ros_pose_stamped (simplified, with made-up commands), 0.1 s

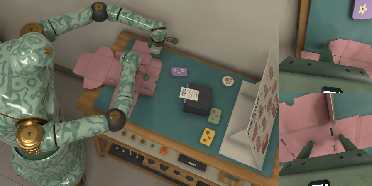R 524 78 27, 0 0 -100, -42 -91 0, 88. L 681 233 24, 2 0 -100, -42 -91 -1, 0. Base. Camera 436 -709 1358, 8 48 -87, 99 -14 1
right_pose: {position: {x: 0.5241, y: 0.0781, z: 0.0267}, orientation: {x: 0.977, y: -0.213, z: 0.001, w: 0.000}}
right_gripper: {position: 0.0880}
left_pose: {position: {x: 0.6805, y: 0.2330, z: 0.0242}, orientation: {x: -0.976, y: 0.217, z: -0.009, w: 0.002}}
left_gripper: {position: 0.0000}
base: {forward: 0.0000, left: 0.0000, turn_left: 0.000}

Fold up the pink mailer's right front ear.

right_pose: {position: {x: 0.5242, y: 0.0780, z: 0.0162}, orientation: {x: 0.977, y: -0.213, z: 0.000, w: 0.001}}
right_gripper: {position: 0.0882}
left_pose: {position: {x: 0.6798, y: 0.2299, z: 0.0277}, orientation: {x: -0.976, y: 0.217, z: -0.008, w: 0.001}}
left_gripper: {position: 0.0003}
base: {forward: 0.0000, left: -0.0001, turn_left: 0.000}
